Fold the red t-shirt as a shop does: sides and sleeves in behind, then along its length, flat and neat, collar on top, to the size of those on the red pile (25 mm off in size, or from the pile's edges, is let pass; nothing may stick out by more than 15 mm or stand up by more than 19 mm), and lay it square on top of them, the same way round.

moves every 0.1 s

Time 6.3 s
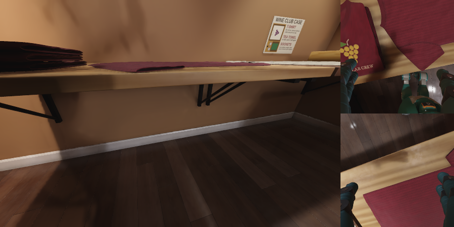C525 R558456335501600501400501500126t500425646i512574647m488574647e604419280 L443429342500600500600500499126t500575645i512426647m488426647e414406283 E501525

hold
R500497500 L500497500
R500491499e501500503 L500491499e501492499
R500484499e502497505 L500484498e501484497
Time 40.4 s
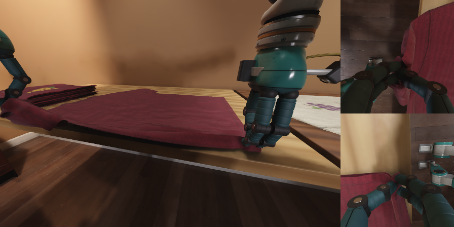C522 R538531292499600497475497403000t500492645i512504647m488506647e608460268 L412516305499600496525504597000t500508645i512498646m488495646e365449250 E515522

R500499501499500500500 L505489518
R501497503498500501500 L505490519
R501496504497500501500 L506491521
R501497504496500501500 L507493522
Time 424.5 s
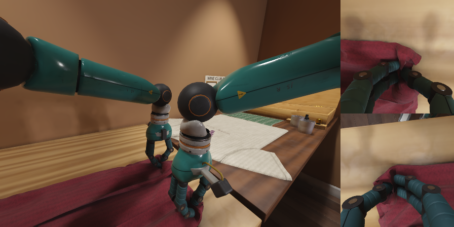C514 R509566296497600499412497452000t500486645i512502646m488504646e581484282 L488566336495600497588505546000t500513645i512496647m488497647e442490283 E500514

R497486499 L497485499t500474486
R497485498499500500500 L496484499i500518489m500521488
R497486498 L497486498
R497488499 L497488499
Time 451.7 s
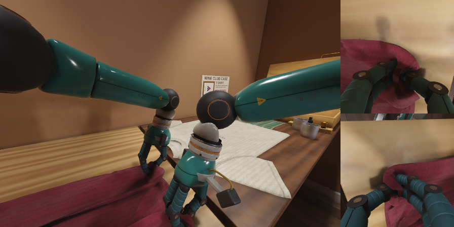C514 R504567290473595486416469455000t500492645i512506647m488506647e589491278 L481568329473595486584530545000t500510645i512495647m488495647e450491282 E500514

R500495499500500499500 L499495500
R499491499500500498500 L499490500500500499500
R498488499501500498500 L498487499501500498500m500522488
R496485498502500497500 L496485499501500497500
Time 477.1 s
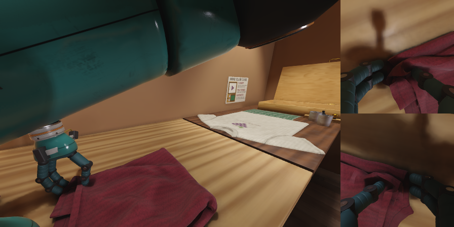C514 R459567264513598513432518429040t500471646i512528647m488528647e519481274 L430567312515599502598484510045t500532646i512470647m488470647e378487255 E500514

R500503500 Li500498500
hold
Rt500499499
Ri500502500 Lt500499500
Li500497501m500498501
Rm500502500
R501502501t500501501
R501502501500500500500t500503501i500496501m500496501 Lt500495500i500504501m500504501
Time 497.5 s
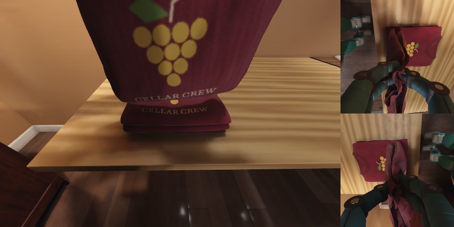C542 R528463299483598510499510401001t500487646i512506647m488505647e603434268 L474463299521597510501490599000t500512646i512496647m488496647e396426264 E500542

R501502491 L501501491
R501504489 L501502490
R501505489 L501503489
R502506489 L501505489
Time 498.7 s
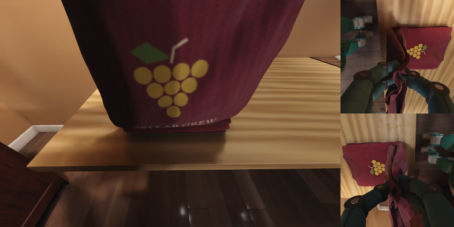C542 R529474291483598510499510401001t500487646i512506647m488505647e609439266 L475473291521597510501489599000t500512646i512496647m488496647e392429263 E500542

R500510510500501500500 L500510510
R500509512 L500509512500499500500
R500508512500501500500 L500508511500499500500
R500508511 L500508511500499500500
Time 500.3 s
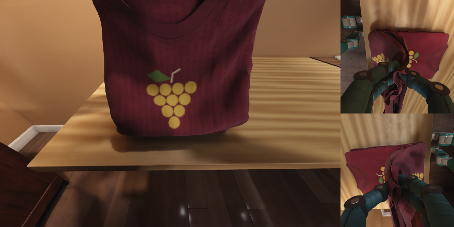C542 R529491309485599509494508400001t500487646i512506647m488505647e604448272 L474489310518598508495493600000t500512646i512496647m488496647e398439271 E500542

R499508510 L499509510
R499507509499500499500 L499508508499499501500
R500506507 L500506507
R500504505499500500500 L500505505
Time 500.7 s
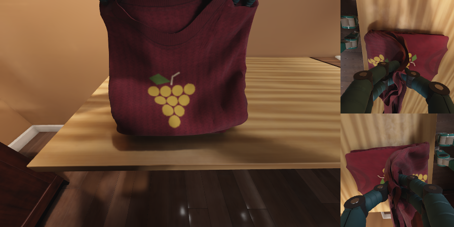C542 R528494313487599507494506400001t500487646i512506647m488505647e602450274 L474493314517598507493494600000t500512646i512496647m488496647e400440273 E500542

R500502502 L500503503
hold
R500500500
hold
L500499500499500500500
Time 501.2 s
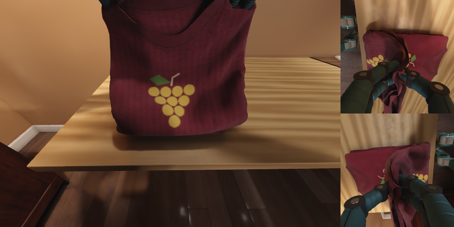C542 R528495314486599506494505400001t500487646i512506647m488505647e601450274 L474494314517598507493494600000t500512646i512496647m488496647e400441273 E500542

hold
hold
L500500500
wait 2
R500502502 L500502502500499500500e501497500
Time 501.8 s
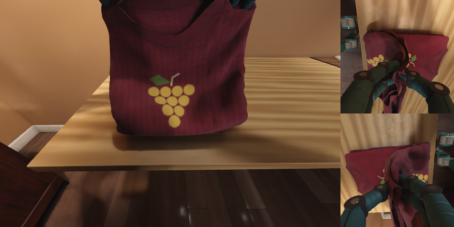C542 R528495314486599506494505400001t500487646i512506647m488505647e601450274 L474494315517598506493495600000t500512646i512496647m488496647e400441274 E500542

R500504505499501499500 L500504505
R500506507 L500505507500499501500
R500506508 L499507508499499501500
R500508509500501500500 L499508509
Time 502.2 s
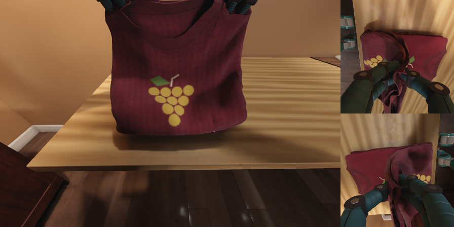C542 R528497316487599505493505400001t500487646i512506647m488505647e600451275 L474496317516599506492496600000t500512646i512496647m488496646e402441275 E500542

R500508510500501499500 L500508510499498500500
R500508511499501499500 L500508511
R500508511 L500509511500498501500
R500509510499501499500 L500509511
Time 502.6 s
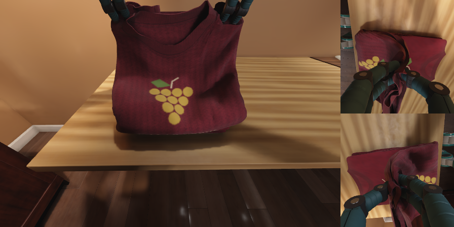C542 R528500321488599504491503400001t500487646i512506647m488505647e597453277 L474499322515599505489496599000t500512646i512496647m488496646e404443277 E500542

R500508510 L500508511499499501500
R500508511500501499500 L500509510499499501500
R500509511500501499500 L500509510499498501500
R500509511 L500509511
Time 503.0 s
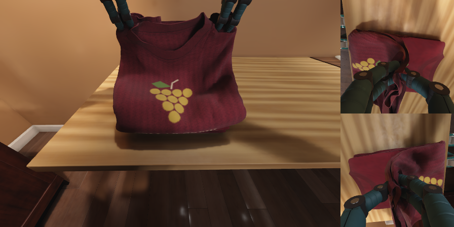C542 R528504326490599504490503401001t500487646i512506647m488505647e594455279 L474503326514599504487498599000t500512646i512496647m488496646e407446279 E500542

R500508510499501500500 L500509511500498500500
R500508510499502500500 L500509511500498500500
R500509510 L500508510499499501500
R500509511500501499500 L500508510499499501500
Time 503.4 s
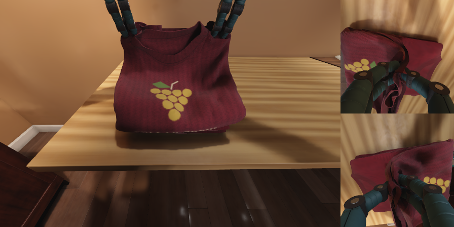C542 R528508330490599503488502401001t500487646i512506647m488505647e591457280 L474507331513599503485499599000t500512646i512496647m488496646e410448280 E500542

R501508511499501499500 L500509510499498501500
R500507510499501499500 L499509510
R500507508 L499507509500499500500
R500506507 L500505507500499500500
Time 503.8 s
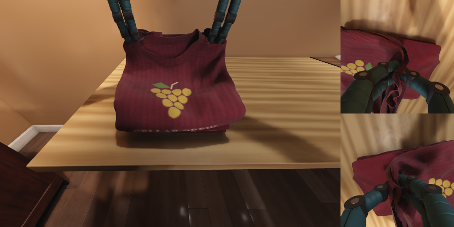C542 R528511335491600502487500401001t500487646i512506647m488505647e588458282 L474511336512599502483500599000t500512646i512496647m488496646e414450282 E500542

R500504505 L500504506
R500502503
hold
hold
R500500500
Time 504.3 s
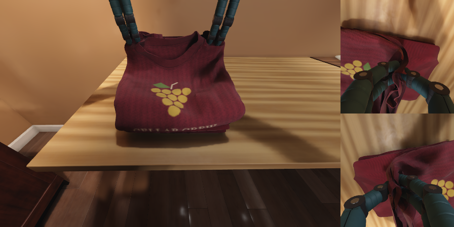C542 R528512336491600502487501401001t500487646i512506647m488505647e587459282 L474512337512599502483500599000t500512646i512496647m488496646e415451283 E500542

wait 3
L500500500
hold
hold
R500500499499501500500 L500500499 B501500500
R500500497 L500500498 B502500500
R500500496 L500500496 B504500500
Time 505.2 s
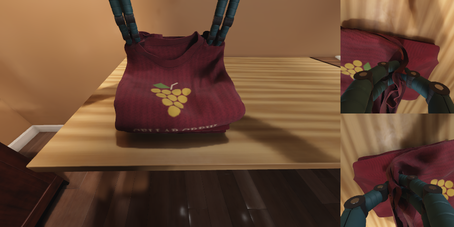C542 R528512336491600501486500401001t500487646i512506647m488505647e587459282 L474512337512599503483500599000t500512646i512496647m488496646e414451283 E500542

R500500495 L500500494 B506499500
R499500493 L499500493 B508499500
R499500491 L499500492 B509500499
R499500490 L499500490 B511500499
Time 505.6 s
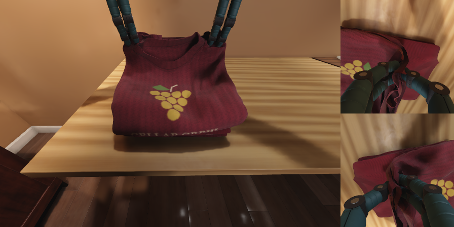C542 R528512332491600501486500401001t500487646i512506647m488505647e588459282 L474512333512599503483500599000t500512646i512496647m488496646e412451282 E500542

R499500488 L499500488 B512500500
R499500487 L499500487 B513499500
R499500486500499500500 L499500486 B514499500
R500499486 L499500485 B515499500
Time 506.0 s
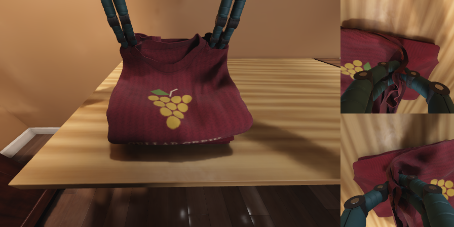C542 R527512327491600501486500401001t500487646i512506647m488505647e592459280 L473512328512599503483499599000t500512646i512496647m488496646e408450280 E500542

R499500485 L499500484499499500500 B515500499
R498500484 L499500484 B516500499
R499500484 L498500484 B516499500
R499500485 L499500484 B516499500
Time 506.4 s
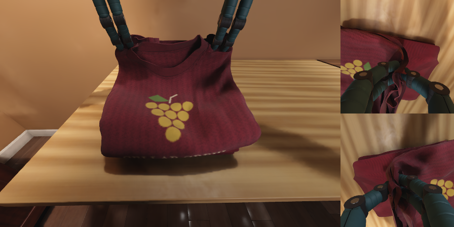C542 R527512320491600502486500401001t500487646i512506647m488505647e596459278 L473512321512599502482500598000t500512646i512496647m488496646e404449278 E500542

R499500484 L500500484 B516499499
R499499485 L499499484 B515500499
R499500486e505495497 L498500485 B515500500
R499500486 L498500486 B514499500
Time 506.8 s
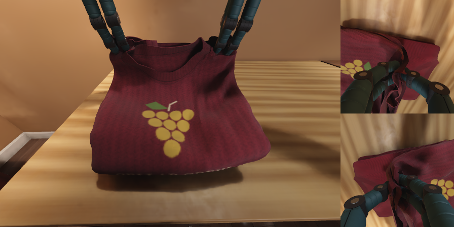C542 R526513313491600501486500401001t500487646i512506647m488505647e598458277 L472512314512599502482500598000t500512646i512496647m488496646e401448276 E500542

R499499487 L499500487 B513499500
R500500488 L500500488 B511500500
R499500489 L499500490 B510500500
R499500491 L498500491 B509500499
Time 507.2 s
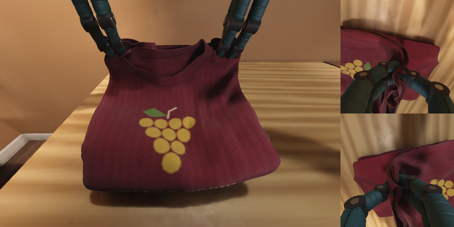C542 R526512308491600501486500401001t500487646i512506647m488505647e600457276 L472512309512599502482500598000t500512646i512496647m488496646e399447274 E500542

R500500493 L500500493e498495498 B508500499
R500500495 L500500495 B506499500
R500499497 L500499496 B504499500
R500499498
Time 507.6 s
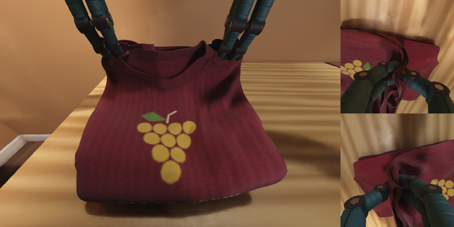C542 R526512306491600501486500401001t500487646i512506647m488505647e600457275 L472512306512599502482501598000t500512646i512496647m488496646e398446273 E500542

hold
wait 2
L500500500
hold
hold
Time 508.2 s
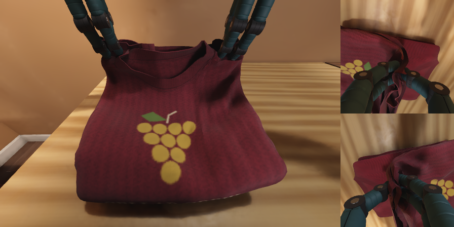C542 R526512305491600501486500401001t500487646i512506647m488505647e601457276 L472512306512599502482500598000t500512646i512496647m488496646e398446274 E500542

hold
E500502
E500517
E500541
E500560
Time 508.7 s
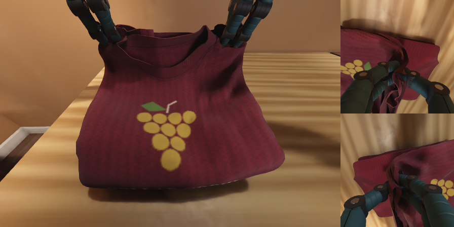C548 R526510307491600501486500401001t500487646i512506647m488505647e601455277 L472509307512599502482500598000t500512646i512496647m488496646e398444275 E500548

E500560
E500541
hold
hold
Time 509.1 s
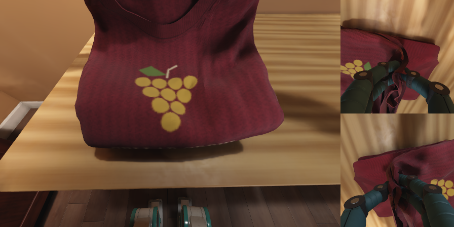C558 R526506309491600501486500401001t500487646i512506647m488505647e601451279 L472506310512599502482500598000t500512646i512496647m488496646e398440278 E500558

hold
hold
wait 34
R500501502 L500501502
R500503504499500499500 L500503504500499501500
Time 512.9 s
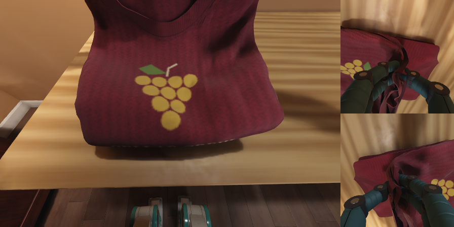C558 R526506310491600501486500401001t500487646i512506647m488505647e601451279 L472506310512599502482500598000t500512646i512496647m488496646e398440278 E500558

R500504506498500499500 L500505506499499501500
R500505508498501500500 L500505508498499501500
R500506509498501500500 L500506509498499500500
R500507509498501499500 L500507509498498500500
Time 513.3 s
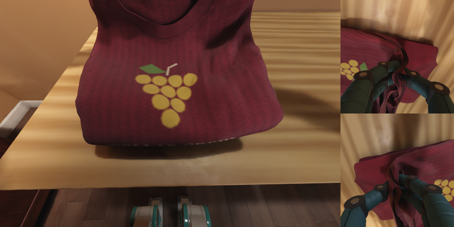C558 R526509313492600498485497401001t500487646i512506647m488505647e598453281 L472508314511599499480503598000t500512646i512496647m488496646e400442280 E500558

R500507509498501499500 L500507510498498501500
R500507510498501499500 L500508510497499501500
R501507510498501499500 L500508509497499501500
R501507509498501500500 L500507509498498501500
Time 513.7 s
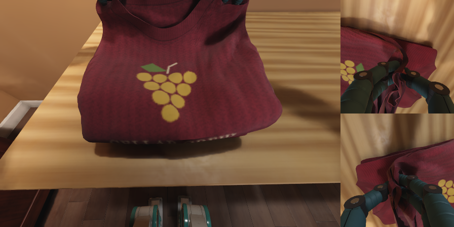C558 R526512317493600495483494402001t500487646i512506647m488505647e595454282 L472512318510599495478507597000t500512646i512496647m488496646e403444282 E500558

R500507509498501500500 L500507509498498500500
R500507509497501499500 L500508509498499500500
R500508509497502499500 L500508510498499501500
R500508510498501500500 L500508510497498501500
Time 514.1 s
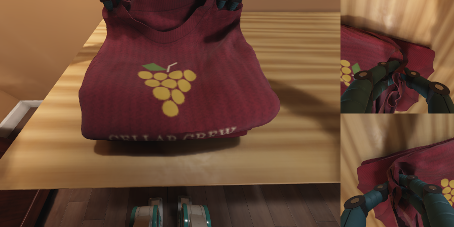C558 R526515321494599490481489402001t500487646i512506647m488505647e592456284 L472515322509599492476510597000t500512646i512496647m488496646e407447284 E500558

R501508510498501500500 L500508509497498501500
R500508509498501500500 L500508508498499501500
R500508508498501499500 L500508509498499500500
R500508508498501499500 L500508509497498500500
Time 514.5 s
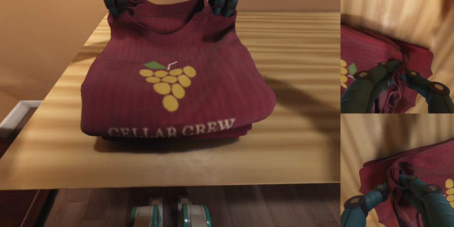C558 R526519325494599487480486403001t500487646i512506647m488505647e589458285 L472519326509599488474514595000t500512646i512496647m488496646e410449286 E500558

R500508509497501500500 L500508509497498500500
R501508509497501500500 L500509508497499501500
R500508508498501500500 L499509508497499501500
R500508508498501500500 L500509508498499500500
